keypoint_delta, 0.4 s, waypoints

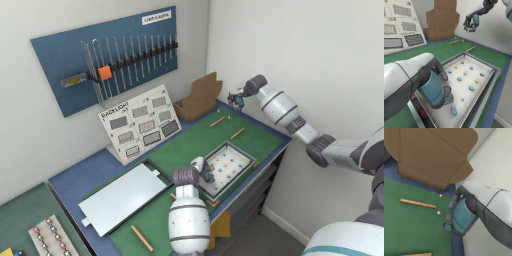R 266 834 1144, 0 100 0, -44 0 90, 7, tips 24 39 133, 27 78 135, 9 54 92. L 102 898 702, 57 80 15, 26 0 -97, 8, tips 24 -38 133, 26 -78 135, 8 -54 93. Base. Camera 1783, 1 65 76, 100 -1 0

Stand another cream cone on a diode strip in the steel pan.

R500500500502500496498500504t500500500m500500500 L501523499498499505500499497t500500500i500500500m500500499 B500500500
